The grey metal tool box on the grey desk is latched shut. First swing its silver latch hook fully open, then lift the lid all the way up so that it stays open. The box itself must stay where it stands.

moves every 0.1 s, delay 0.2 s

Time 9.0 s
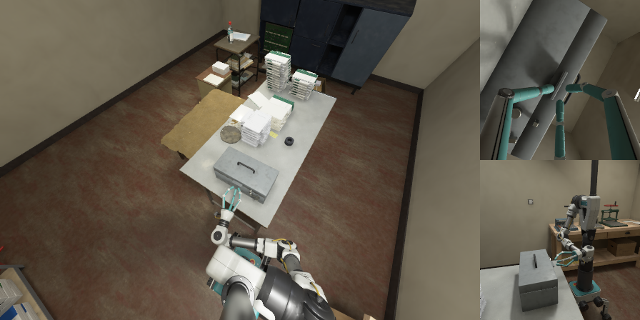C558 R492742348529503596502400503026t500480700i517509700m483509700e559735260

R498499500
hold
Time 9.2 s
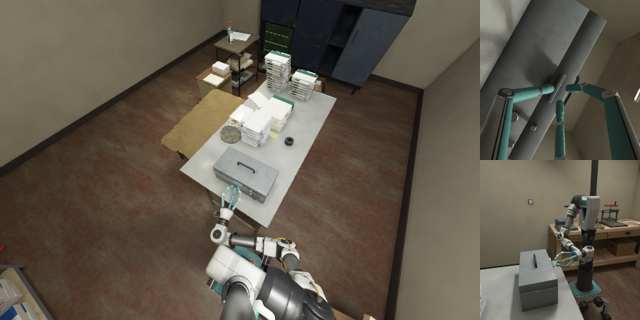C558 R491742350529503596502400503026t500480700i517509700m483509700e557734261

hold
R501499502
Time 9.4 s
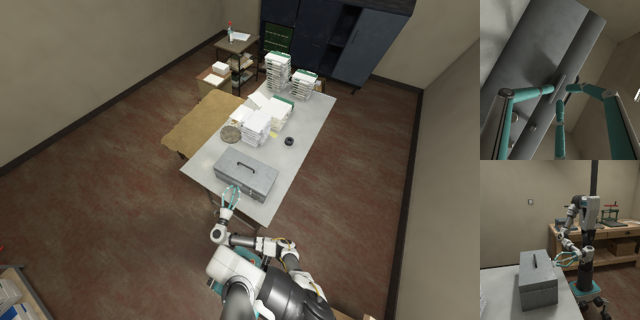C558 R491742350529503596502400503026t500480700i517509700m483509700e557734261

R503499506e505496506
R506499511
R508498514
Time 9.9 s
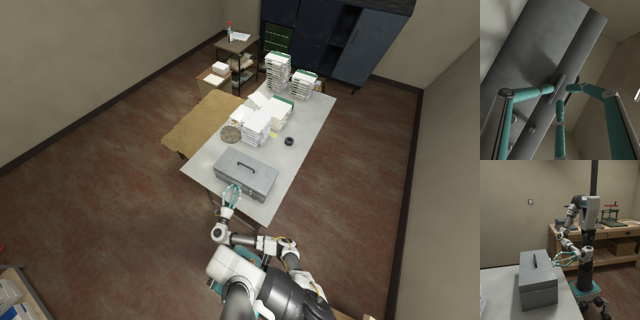C558 R492741352529503596502400503026t500480700i517509700m483509700e558733263

R502479504496498502500
R502472504495498503500t500503499e509494507
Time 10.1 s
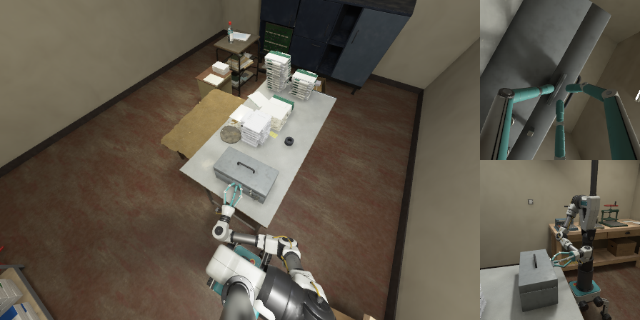C558 R494741354529504596502400503026t500480700i517509700m483509700e560733263

R504464507493497504500t500504499e511492510
R506458511492497506500t500505499e512490512
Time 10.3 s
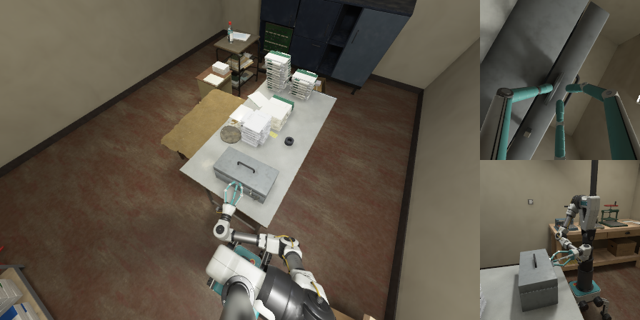C558 R494738355527506596503400506028t500477700i517509700m483509700e561732264

R509451516490496507500t500505499e511489514
R513446521488496508500t500505499e510486517
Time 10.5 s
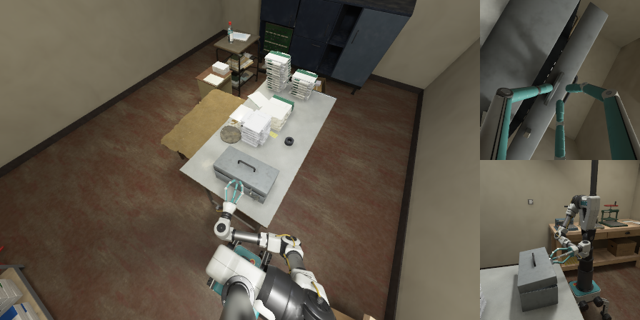C558 R495733356525511596505401510028t500478700i517509700m483509700e563731266

R516446526486495509500e508484520
R518448530485495510500t500504499e505482523
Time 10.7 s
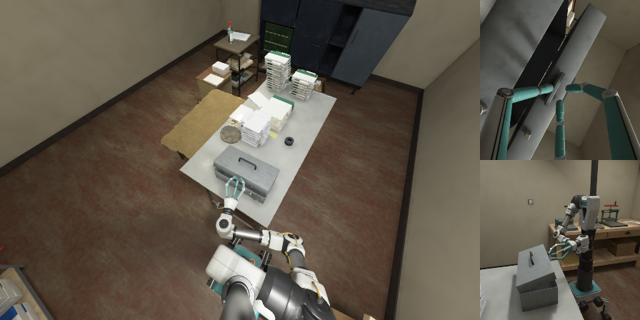C558 R496725359522518596510402516027t500479700i517509700m483509700e565729268

R519453532485496511500e503481524
R520456534486496511500t500503499e501480525
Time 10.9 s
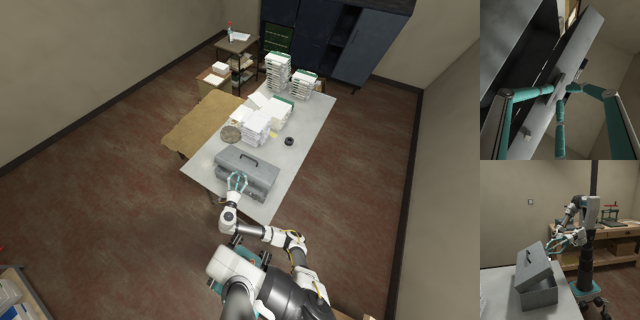C558 R499716363518527594515404525026t500481700i517509700m483509700e567726271

R521461536485496511500e499479525
R523466537485496512500t500502499e498477525
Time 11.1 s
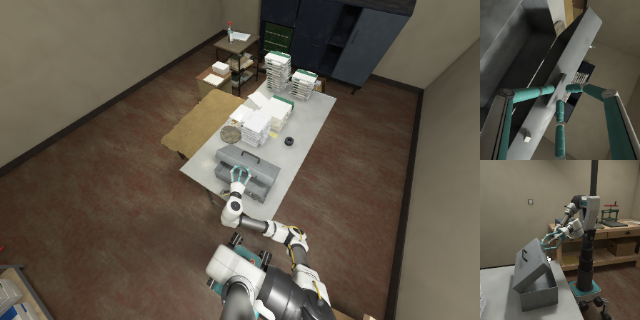C558 R502708369513538592520408535025t500482699i517509700m483509700e567723276

R524470540484497512500e497474526
R525474542484497513500t500501500e497472527
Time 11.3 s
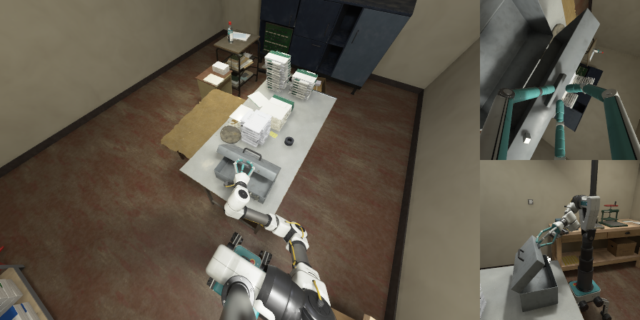C558 R506701375508547588525414543025t500482699i517509700m483509700e567719280

R525478543483498513500e497469527
R526483543483498513500t500500501e499466527
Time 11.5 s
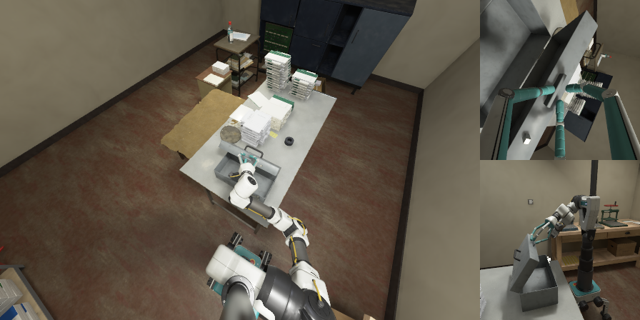C558 R510696382503556583531421552024t500483699i517509700m483509700e566715284

R525488543483498513500t500499501e509459526
R525492543483498513500t500498501e513456525
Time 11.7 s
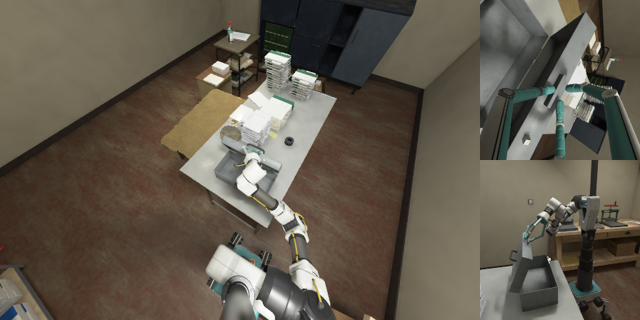C558 R515693389496564577536429561024t500483699i517509700m483509700e566709289

R525495541484498513500t500498500e513455523
R523498538484498513500e513454520
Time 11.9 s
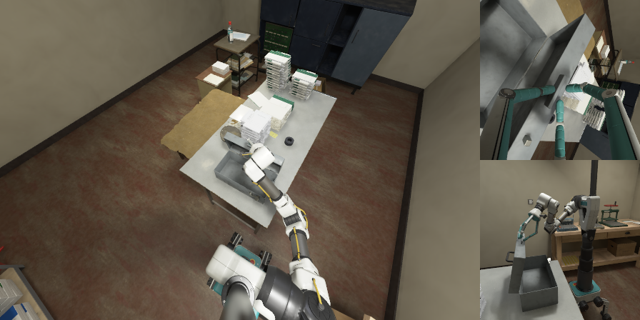C558 R519691396490572569541440569024t500482700i517509700m483509700e566702294

R520500534486499512500e509456518
R518502530487500511500m501499499
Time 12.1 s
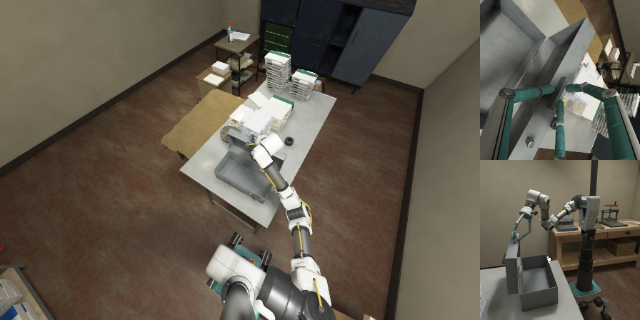C558 R523691404483578561544451575026t500481700i517509700m483510700e569694298

R515503525489500509500
R511504520491500507500
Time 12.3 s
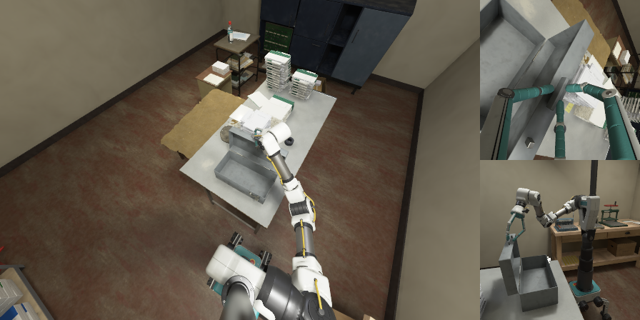C558 R527691410476582553547462580027t500481700i517509700m482511700e570686302

R508504515493500505500
R506504511495500504500m502497499
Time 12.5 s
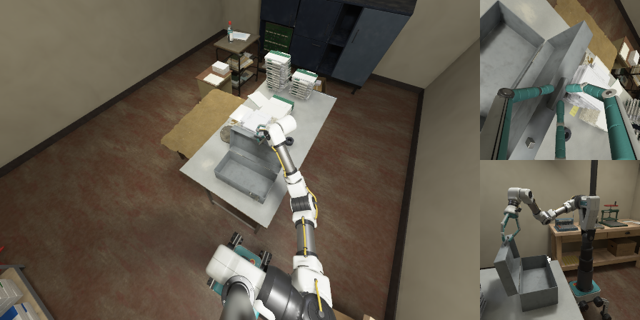C558 R530692414471584546549472582027t500481700i517509700m483511700e570679304

R503504508496500502500m502496499
R502503505497500501500
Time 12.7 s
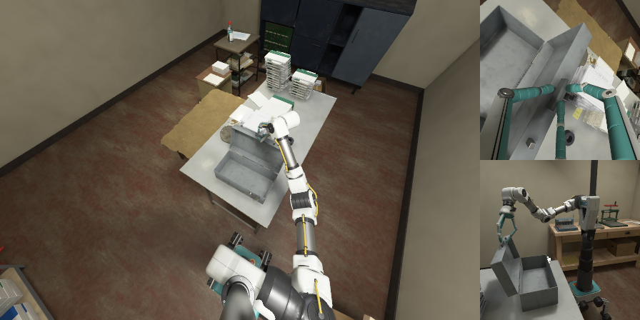C558 R531692417467585542550478584027t500481700i517509700m483512700e568674306

Rm500497500
R500500501m499499500
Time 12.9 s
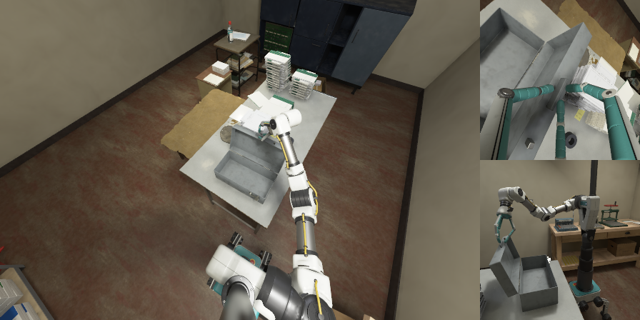C558 R532693419465585539550481585025t500481700i517509700m484510699e567671307

Rm499501501
hold
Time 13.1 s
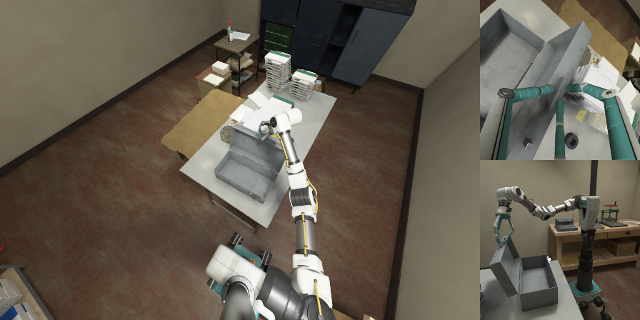C558 R533694419465586538550483585025t500481700i517509700m484508699e567669308

hold
R499497499
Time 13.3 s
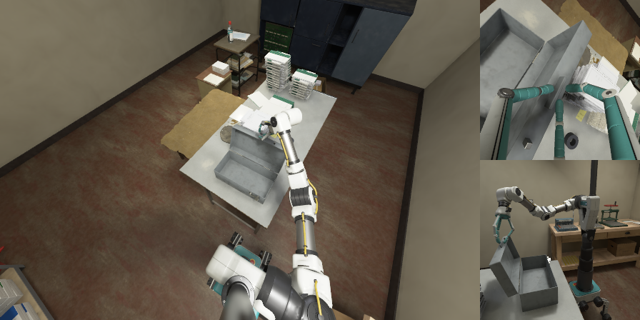C558 R533694419465586538550483585025t500481700i517509700m484508699e567669308

R500493500t500498500i502502500m498502500
R501486500t500492500i507505500m493504500
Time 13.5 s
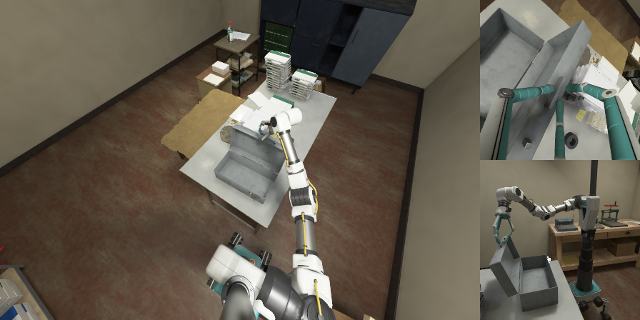C558 R533694419465586538550483585026t500481700i517509700m483509700e567669308

R503480499t500487500i511507500m489507500
R505472496t500484500i514508500m486508500
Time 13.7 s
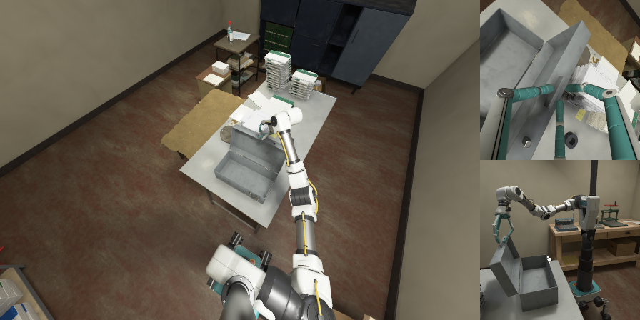C558 R533692420465586538550483585029t500479700i518510700m482510700e567668308

R508466493t500484500i515508500m485509500e511479500
R510464490t500487500i513507500m488507500e518476499
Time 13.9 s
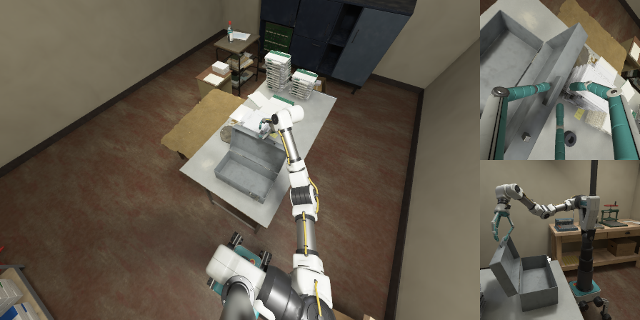C558 R534689419465586538550483585047t500470700i525515700m474515700e567666308

R511467489
R509474490500500501500
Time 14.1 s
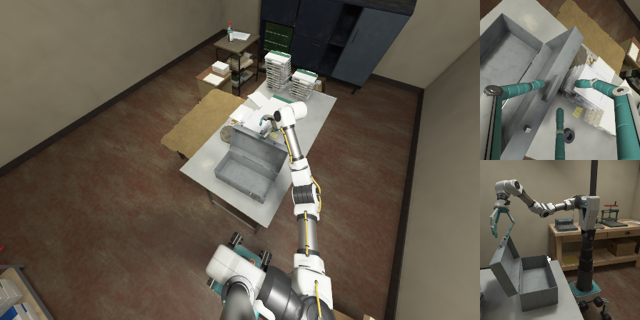C558 R536683418465586538550482585068t500459700i535520700m465520700e568663308

R505483493
R501491496
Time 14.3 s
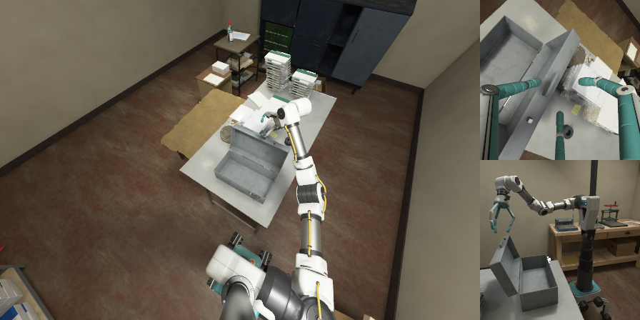C558 R538677417465585539550482585079t500454700i540523700m461523700e572659308

hold
hold
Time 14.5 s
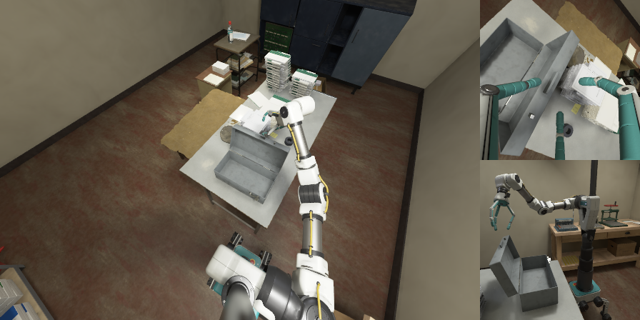C558 R539674416464585538550483585079t500454700i540523700m460523700e573658308

hold
hold
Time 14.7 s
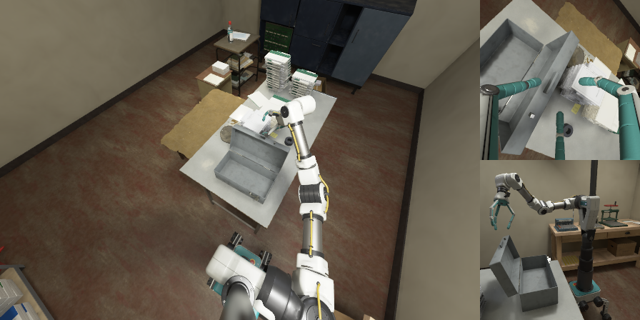C558 R539674415464585538550483585079t500454700i540523700m460523700e573658308

hold
hold
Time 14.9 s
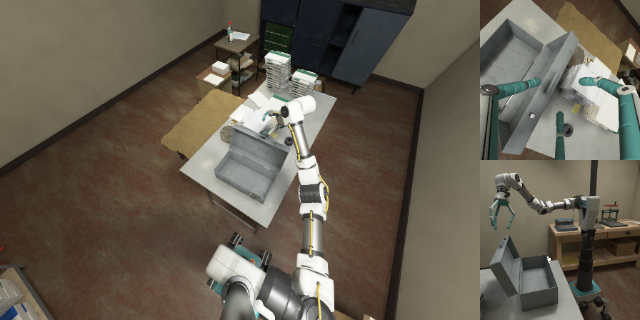C558 R539674415464585538550483585079t500454700i540523700m460523700e573658308

hold
hold
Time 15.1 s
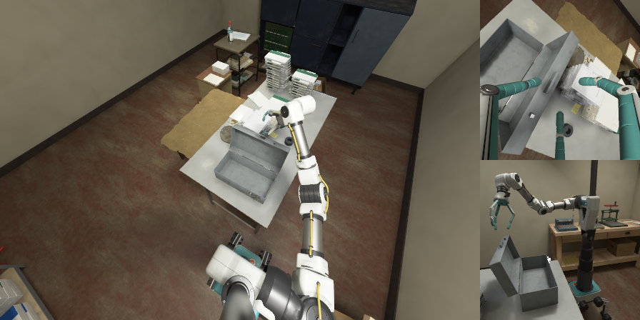C558 R539674415464585538550483585079t500454700i540523700m460523700e573658308

hold
hold
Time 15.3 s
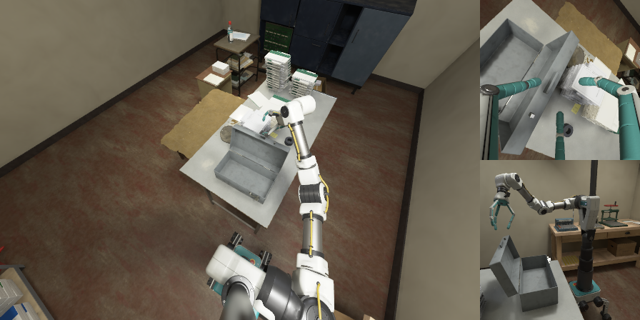C558 R539674415464585538550483585079t500454700i540523700m460523700e573658308

done
